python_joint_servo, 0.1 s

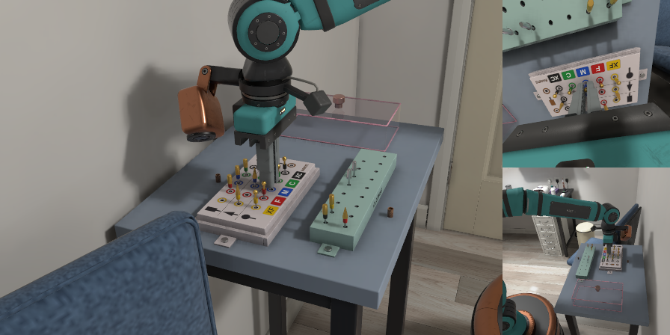R joints -51 7 104 0 69 32, 468 503 45, 0 0 -100, -32 95 0, 6. Camera -24 1024 442, 63 -62 -47, -72 -69 -5
arm.servo_j([-0.889, 0.121, 1.814, 0.001, 1.209, 0.561])
arm.gripper.move(0.006)

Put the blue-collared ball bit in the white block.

arm.servo_j([-0.887, 0.119, 1.819, 0.006, 1.200, 0.557])
arm.gripper.move(0.017)
